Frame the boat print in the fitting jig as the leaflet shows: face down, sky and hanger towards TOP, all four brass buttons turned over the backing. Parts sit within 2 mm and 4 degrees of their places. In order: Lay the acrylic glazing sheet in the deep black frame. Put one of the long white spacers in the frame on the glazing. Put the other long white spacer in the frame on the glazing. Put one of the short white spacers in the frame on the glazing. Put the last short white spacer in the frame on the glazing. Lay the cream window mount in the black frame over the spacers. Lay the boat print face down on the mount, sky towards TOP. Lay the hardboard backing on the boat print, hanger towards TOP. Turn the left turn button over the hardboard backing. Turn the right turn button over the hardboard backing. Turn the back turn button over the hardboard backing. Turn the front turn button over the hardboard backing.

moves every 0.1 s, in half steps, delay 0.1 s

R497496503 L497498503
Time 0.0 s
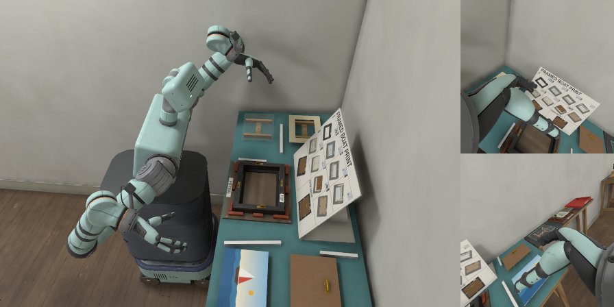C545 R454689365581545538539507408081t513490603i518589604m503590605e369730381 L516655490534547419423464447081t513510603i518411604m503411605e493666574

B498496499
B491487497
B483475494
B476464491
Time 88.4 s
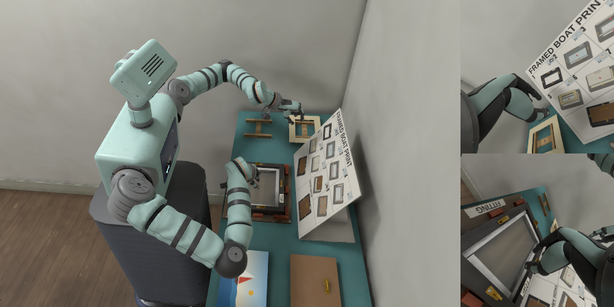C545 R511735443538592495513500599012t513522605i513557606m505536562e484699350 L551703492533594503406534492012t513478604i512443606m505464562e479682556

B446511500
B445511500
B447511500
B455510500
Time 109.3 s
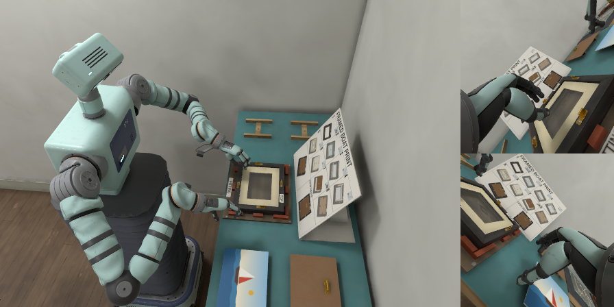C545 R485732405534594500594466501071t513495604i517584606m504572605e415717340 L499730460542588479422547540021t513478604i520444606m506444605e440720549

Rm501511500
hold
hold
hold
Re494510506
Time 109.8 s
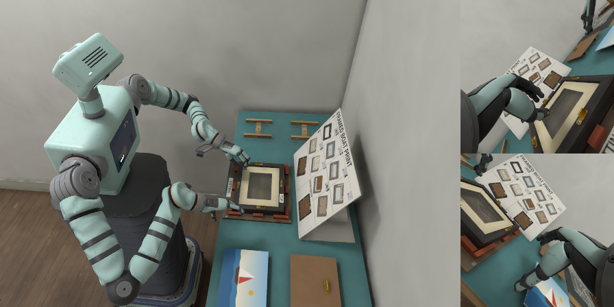C545 R485732405534594500594466501081t513490603i520589604m505589605e415717340 L499730460542588479422547540021t513478604i520444606m506444605e441720549

Re481536524
Re470558541
Re467564552
Re474550545
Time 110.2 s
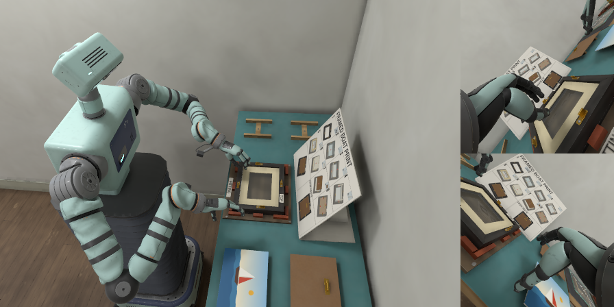C545 R485732405534594501594466502081t513489603i520589604m505589605e411724344 L499731460542588479422547540021t513478604i520444606m506444605e440720549

hold
hold
R497496500499498499500t500502501i500499500 L499496501
R496498496496490496500t500511501i500494501m500494500 L504486513501498501500
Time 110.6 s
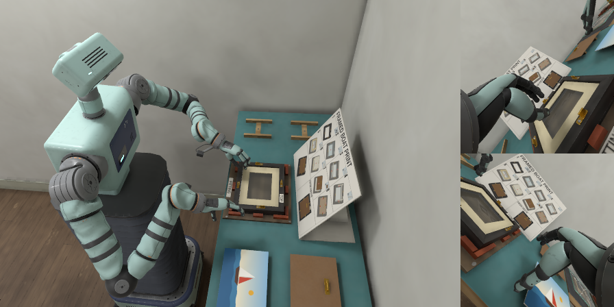C545 R485732405534594501594466501081t513489603i520589604m505589605e408731350 L499730460542588478422547540021t513478604i520444606m506444605e440720549

R494500489492480494500t500517501i500489501m500489500 L508476528501496504500
R493502482485466493500i500486501m500488500 L514462545501492504500e509462530
R490504476479454490500t500511500i500488500m500488500 L519450560503490506500
R488504473478448488500t500505500i500490500m500489500 L523446564504490507500
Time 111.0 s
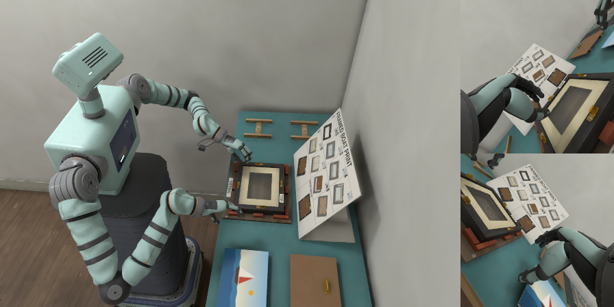C545 R485733403538593499591463519063t513504604i520579606m505580605e405725341 L501726466541589480419545538021t513478604i520444606m506444605e442715553

R488504473476448490500t500504500i500496500m500495500 L522446565503488509500
R489506474473450490500i500501500 L522446565501488507500
R489504474473450490500t500506500i500499500m500499500 L523446567503490506500
R489504474473450490500t500501500m500498500 L523446567504488507500
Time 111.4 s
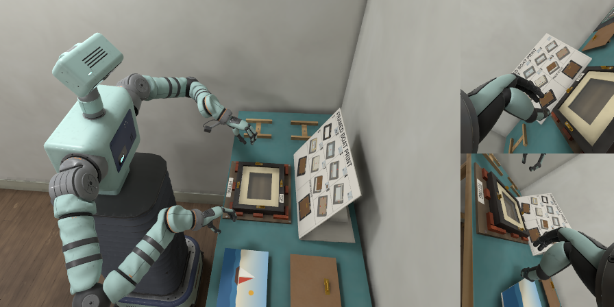C545 R483735397546589498573464558049t513509604i520571606m505571605e400707326 L506715481537592485414540531021t513478604i520444606m506444605e442703561

R489506474470450490500t500503500 L520448564504488507500
R490506473469452491500t500498500 L515458550503492506500
R490504473469454491500t500498500m500499500 L511472531501494501500
R489504474468454490500 L505484517501496501500
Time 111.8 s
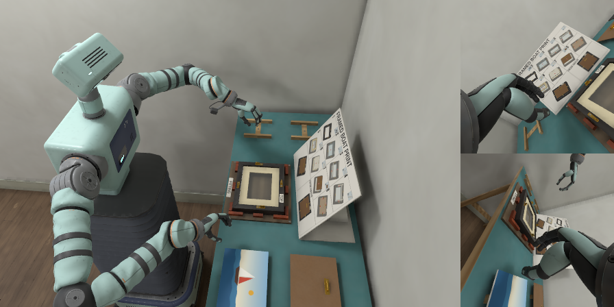C545 R481736391554584497542476587045t513512604i520569606m505570605e400687319 L510704494533594490410534526021t513478604i520444606m506444605e441691568

R489504474466454491500 L500492508
R490504473463456491500
R489504474463456491500
R488504476462456492500
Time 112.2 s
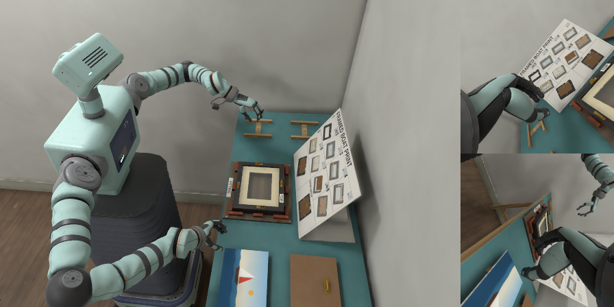C545 R479737385561579496509498600046t513510604i520569606m505569605e405668319 L511703496532594491409534524021t513478604i520444606m506444605e441689569

R488504476461458491500
R488506476459458492500
R489506474459458492500
R490506476456460492500
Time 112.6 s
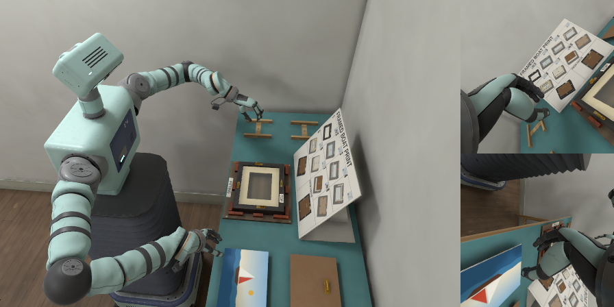C545 R477739379568573494478528593046t513510604i520569606m505569605e407662320 L511703496532594491409534525021t513478604i520444606m506444605e441690569

R490504476456462492500
R490504476456464492500 L499496501
R490504476455464494500 L499496501
R489506474455466494500
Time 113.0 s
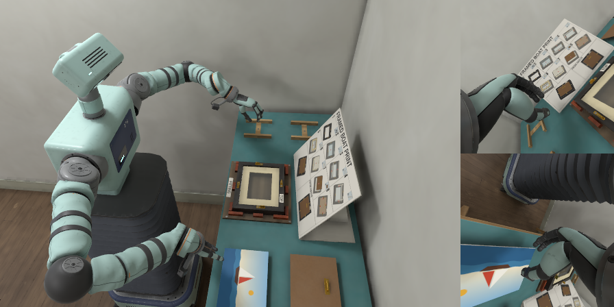C545 R476740373574567493455557569046t513510604i520569606m505569605e408661320 L511703496532594491409534525021t513478604i520444606m506444605e441689569

R489506474453466492500
R490504476453468492500
R490504476455470494500
R492502483465478495500
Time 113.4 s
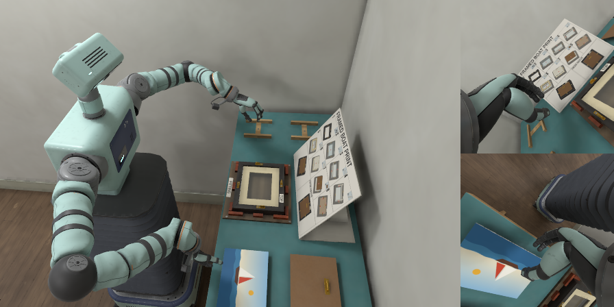C545 R474742367580559491446578531046t513510604i520569606m505569605e410661321 L512702496532594491409534525021t513478604i520444606m506444605e441689569

R494500489476486498500
R494500494486492500500
hold
R497498500
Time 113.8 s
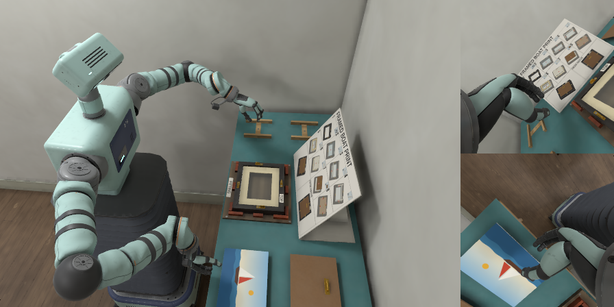C545 R473742364582556490445583508046t513510604i520569606m505569605e412661322 L512702496532594491409534525021t513478604i520444606m506444605e441689569

R499498499500500500500
hold
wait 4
R497498503
hold
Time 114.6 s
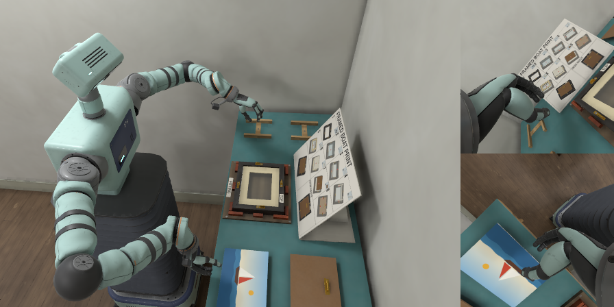C545 R473743364582556490445583507046t513510604i520569606m505569605e412661322 L512702496532594491409534525021t513478604i520444606m506444605e441689569

R499496501
hold
hold
R504506499
R509516497
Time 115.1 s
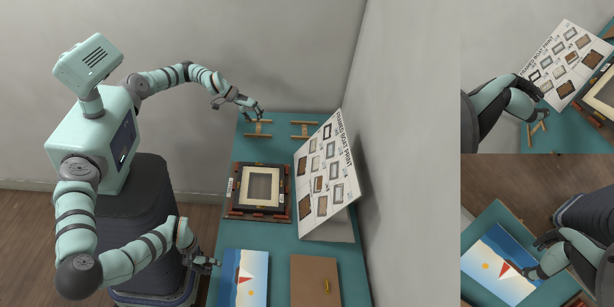C545 R473743365582556490445583507046t513510604i520569606m505569605e412661322 L512702496532594491409534525021t513478604i520444606m506444605e441689569

R516526496
R521530496
R523524495
R521516496
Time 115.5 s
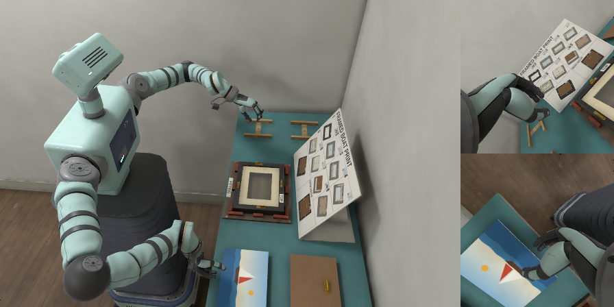C545 R477748364582556490445583507046t513510604i520569606m505569605e415665323 L512702496532594491409534525021t513478604i520444606m506444605e441689569

R523508497499500499500
R521500499
R516498499
R511498497
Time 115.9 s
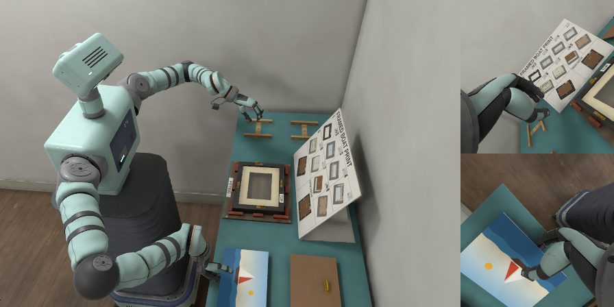C545 R482751363582556490445583507046t513510604i520569606m505568605e419667324 L511702496532594491409534525021t513478604i520444606m506444605e441689569

hold
R500498500
Rm500501500
hold
Rt500503500i500497500m500497500
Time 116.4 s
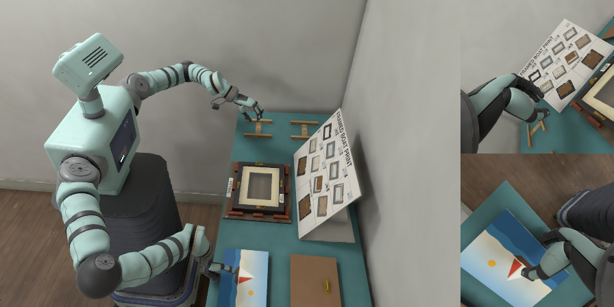C545 R484751363582556490445583507046t513510604i520569606m505568605e420667325 L511702496532594491409534525021t513478604i520444606m506444605e441689569

Rt500505500i500495500m500495500
Rm500495500
Rt500504500i500495500m500495500
Rt500504500i500494500m500495500
Rt500504500i500494500m500495500
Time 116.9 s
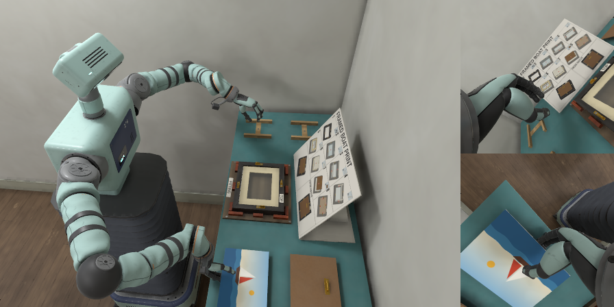C545 R484751363583556490445583507037t513515604i520565606m505563605e420667325 L512703496532594491409534525021t513478604i520444606m506444605e441689569

Rt500504500i500494500m500495500
Rt500504500i500494500m500495500
Rt500504500i500494500m500495500
Rt500504500i500494500m500495500
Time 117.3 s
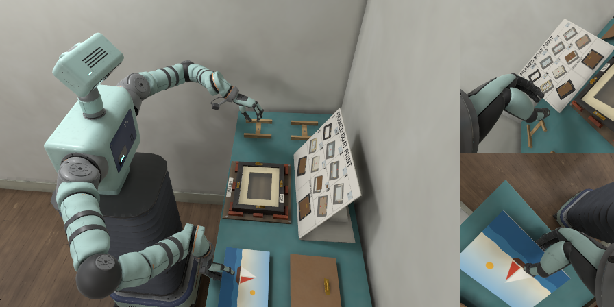C545 R484751363583555490445583507026t513519605i520558606m505557605e420667325 L512702496532594491409534525021t513478604i520444606m506444605e441689569

Rt500504500i500494500m500495500
Rt500505500i500493500m500495500
Rt500505500i500493500m500494500
Rt500505500i500493500m500494500
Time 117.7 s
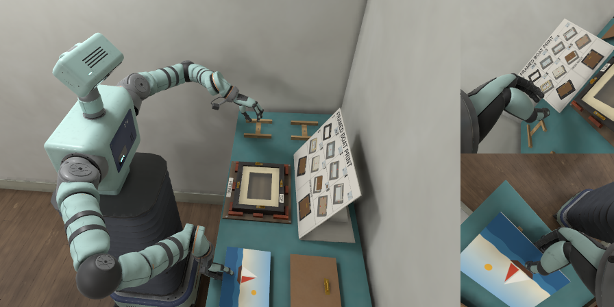C545 R484751363583555490445583507015t513523605i520551606m505551606e420667325 L512702496532594491409534525021t513478604i520444606m506444605e441689569

Rt500505500i500493499m500494500
Rt500505500m500494500
Rt500505500
Rt500504499i499497499m500498499
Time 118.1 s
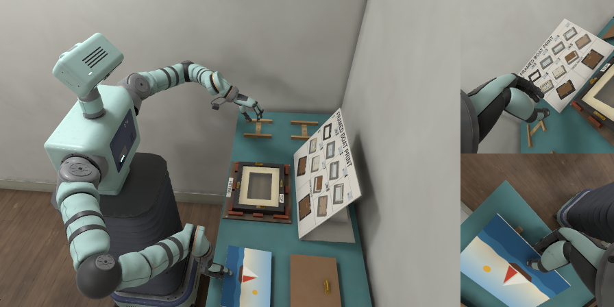C545 R484751363583555490445583507003t513528605i521544606m505544606e420667325 L512702496532594491409534525021t513478604i520444606m506444605e441689569

Rt500509496i498495498m500497497
Rt501515494i497492497m499494496
R500494500t502516494i497491497m499494496
R500486500500500503500m499494497
R503474500501500504500
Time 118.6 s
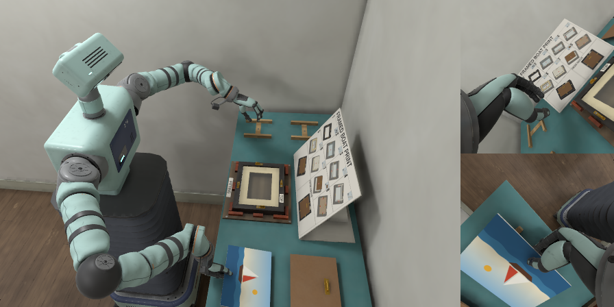C545 R484750363582556490445583507000t513530604i520543606m505542605e419667325 L512702496532594491409534525021t513478604i520444606m506444605e441689569

R507460499501500507500i498491496
R510446499500500508500t502516494
R513436499503502509500
R516430499504504510500
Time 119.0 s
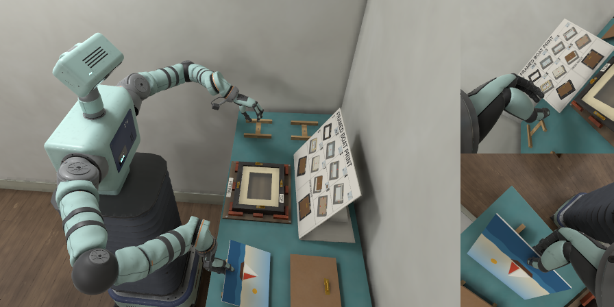C545 R486741362579560490441580508000t513531604i519541605m505542604e419662325 L512703496532594491409534525021t513478604i520444606m506444605e441689569

R517422500507506510500e500456508
R517416500510508510500
R516416502515512510500
R513422507521518507500
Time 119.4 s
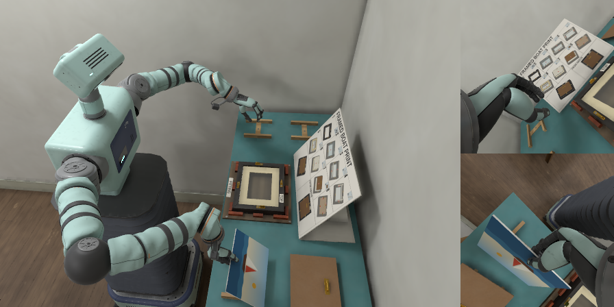C545 R490725362574567490435574516000t513531604i519541605m505542604e418653326 L512703496532594491409534525021t513478604i520444606m506444605e441690569

R508428514528526506500i498494498
R505436520534534503500
R505450528540538501500
R505462537541540499500
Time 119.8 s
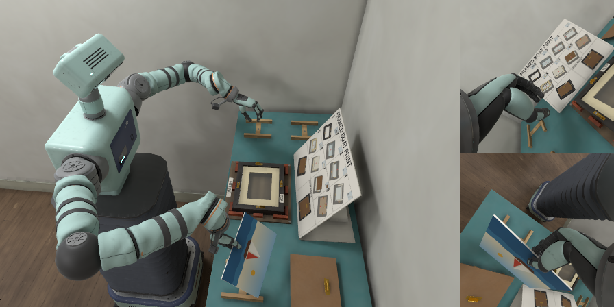C545 R492710366569572491439565546000t513531604i519541605m505542604e416649326 L511702496532594491409534525021t513478604i520444606m506444605e441690569

R505476545541540499500
R506486552541538496500
R506492558542540495500e501506499
R506496561542540495500e503502500
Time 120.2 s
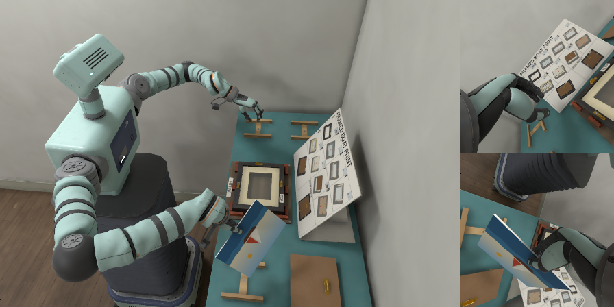C545 R494706376567573492460545580000t513531604i519541605m505542604e415649326 L512703496532594491409534525021t513478604i520444606m506444605e441690569

R505498562542540495500
R505500562542540495500
R508500562541540496500
R509500561541540496500
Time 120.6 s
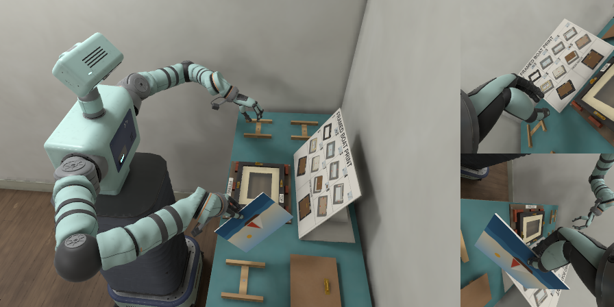C545 R496706390568574494490517598000t513531604i519541605m505542604e416649326 L511702496532594491409534525021t513478604i520444606m506444605e441689569

R505498562541536496500
R502498562540534498500e524562496
R502500562541536499500e524604493
R506498561542540498500e530610502
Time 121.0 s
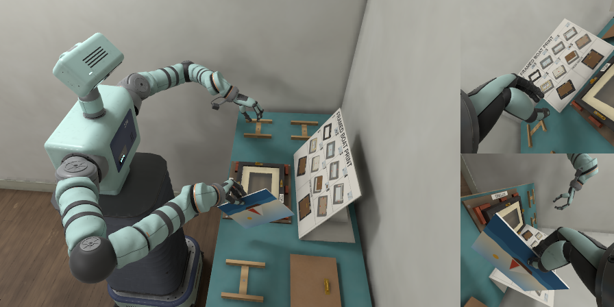C545 R498707403566575497519487597000t513531604i519541605m505542604e420654327 L511703497532594491409534524021t513478604i520444606m506444605e441690569

R509496561541540496500
R508496562541542496500
R506496564542542498500t501516494m500496498
R508496562542542498500
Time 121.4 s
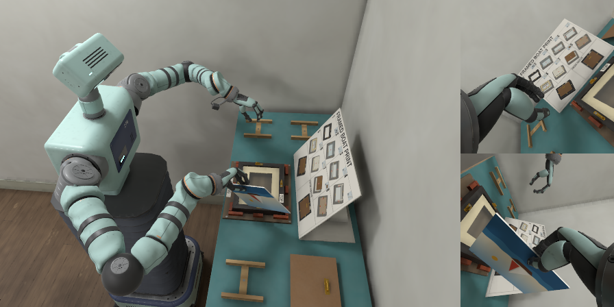C545 R500706417566575500547459578000t513531604i519541605m505542604e428678330 L512702496532594491409534525021t513478604i520444606m506444605e441690569

R509498564542542498500
R512500567540544498500
R519504571537546498500
R523510578533548499500e529590642
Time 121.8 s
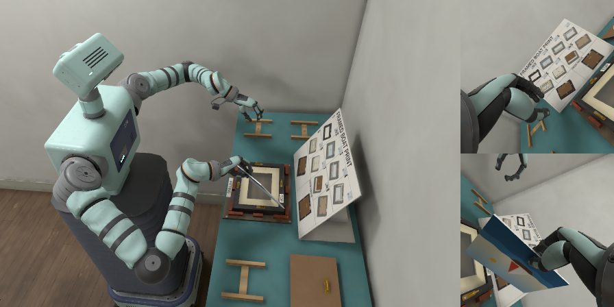C545 R503707431566575502567440543000t512531604i519541605m506543605e437702347 L512702496532594491409534524021t513478604i520444606m506444605e441690569

R530514585531550500500e522572657
R533518588528550500500e518548661
R524516571520540500500e511522629
R515508547513526499500e504506585
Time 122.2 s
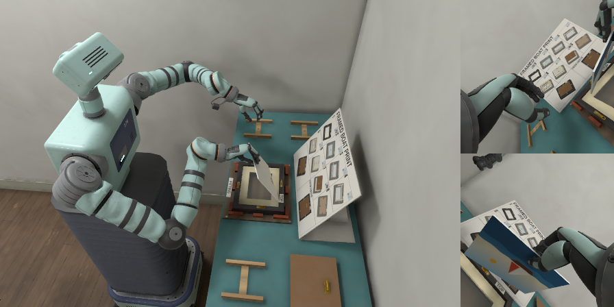C545 R511711449564576495576436502000t512531604i519541605m506543605e442717379 L512703497532594491409534524021t513478604i520444606m506444605e441690569

R507502524507514499500
R503500511503508500500
R500498506501504499500
hold
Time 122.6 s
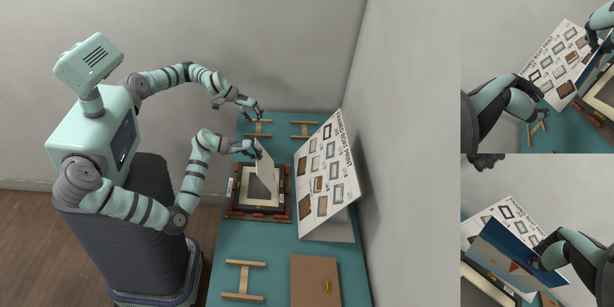C545 R513712454564577492576436491000t512531604i519541605m506543605e442718392 L512703497532594491409534525021t513478604i520444606m506444605e441690569

hold
hold
hold
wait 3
R497496497
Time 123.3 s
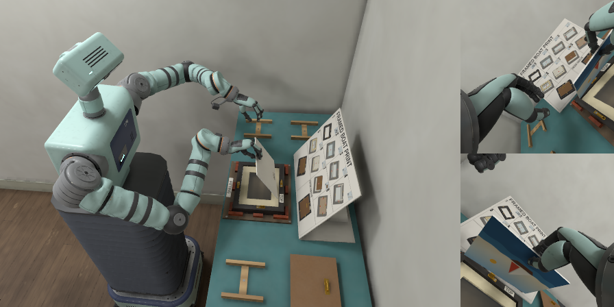C545 R513712454564576492576435491000t512531604i519541605m506543605e442719393 L512703497532594491409534524021t513478604i520444606m506444605e441690569

R497496494
hold
hold
hold
R499502496503502500500t502515494i499494497m499494497
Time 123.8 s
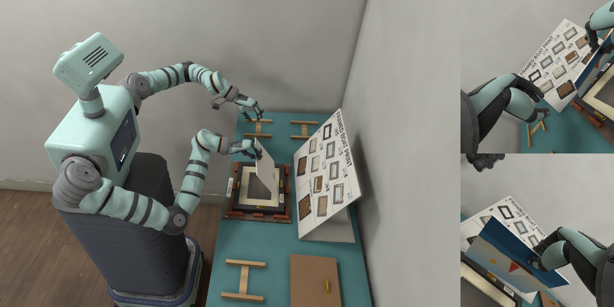C545 R513712454564576492576435491000t512531604i519541605m506543605e442719393 L512703497532594491409534524021t513478604i520444606m506444605e441690569

R500510494507506499500
R502516490510508499500
R503520489513508499500i500496498
R502520490510506499500
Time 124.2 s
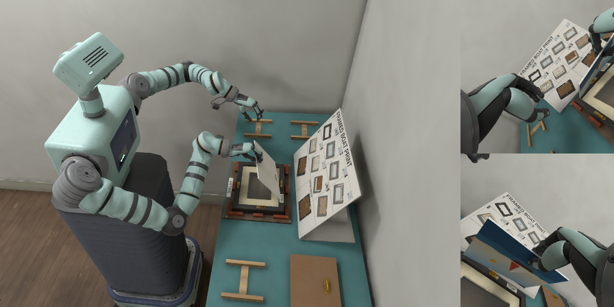C545 R514716452564577494575436484000t512530604i519540605m505542605e441720393 L512703497532594491409534524021t513478604i520444606m506444605e441690569

R499514496t503517494i500498499
R497510497
R497508497
R497504494
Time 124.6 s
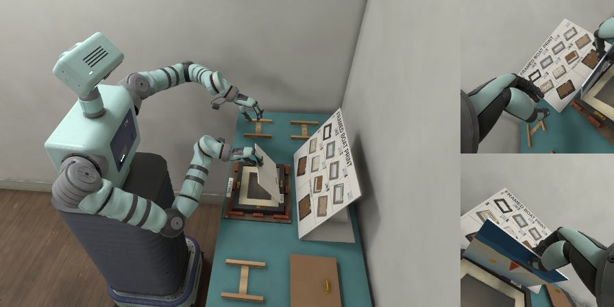C545 R514720452564576495574436480000t512530604i520540605m505543605e439722393 L512703497532594491409534524021t513478604i520444606m506444605e441690569

R497500491
R497498489
R497496489
R499498493500502500500
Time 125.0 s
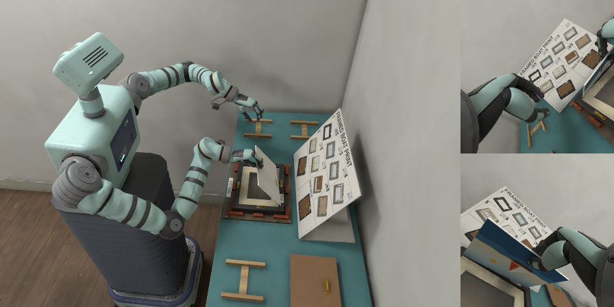C545 R514720450564576495574436480000t512531604i520540605m505543605e439723391 L512703497532594491409534524021t513478604i520444606m506444605e441690569

R499500499497504500500
R501502507492504500500e508492514
R501506513489506500500
R493510513492506497500t504517493i499498499
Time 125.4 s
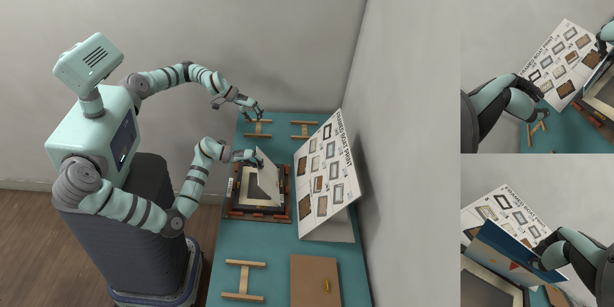C545 R515721451564576490574435481000t512531604i520540605m505543605e439722392 L512703497532594491409534524021t513478604i520444606m506444605e441690569

R481514510496502493500
R466524508499500487500
R458532505500500483500
R459536504500498483500e479520487
